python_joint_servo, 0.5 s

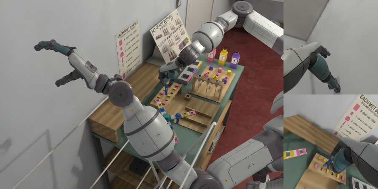R joints 133 27 -107 107 63 -73 89, 748 33 233, -1 0 -100, 100 -4 -1, 5, tips 21 41 152, 24 78 154, 9 56 79. L joints 84 56 -10 88 8 -29 33, 865 665 704, 91 37 -18, -19 0 -98, 119, tips 21 14 152, 30 -130 154, 6 -130 154. Torso joints 440. Camera 232 1080 1158, 42 -63 -65, -85 -53 -4
right.servo_j([2.315, 0.464, -1.868, 1.863, 1.103, -1.270, 1.558])
right.gripper.move(0.005)
right.move_thumb(0.021, 0.041, 0.152)
right.move_index(0.024, 0.078, 0.154)
right.move_middle(0.009, 0.056, 0.079)
left.servo_j([1.458, 0.982, -0.178, 1.539, 0.131, -0.500, 0.583])
left.gripper.move(0.119)
left.move_thumb(0.021, 0.014, 0.152)
left.move_index(0.030, -0.130, 0.154)
left.move_middle(0.006, -0.130, 0.154)
torso.move(0.440)

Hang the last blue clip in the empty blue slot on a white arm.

right.servo_j([2.397, 0.169, -1.781, 1.688, 1.287, -1.569, 1.850])
right.gripper.move(0.000)
right.move_thumb(0.022, 0.049, 0.150)
right.move_index(0.024, 0.070, 0.152)
left.servo_j([1.460, 0.983, -0.179, 1.540, 0.133, -0.502, 0.583])
torso.move(0.439)
